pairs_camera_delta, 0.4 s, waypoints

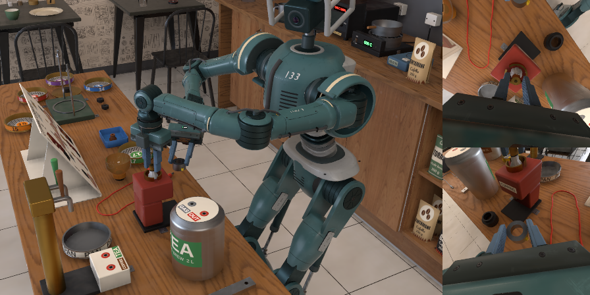R -134 41 1597, -19 89 -41, -97 -11 20, 42. L -196 51 1435, -2 87 49, 83 29 -48, 26. Base. Camera 934, 1 -87 -49

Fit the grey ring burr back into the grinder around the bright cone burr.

R: position x=+0 y=-6 z=-4 rotation rx=-0.2 ry=-0.1 rz=+0.0 grip=-10 | L: position x=+0 y=+0 z=+0 rotation rx=+1.1 ry=-46.6 rz=-26.2 | base forward=+0 left=+0 turn_left=+0.0
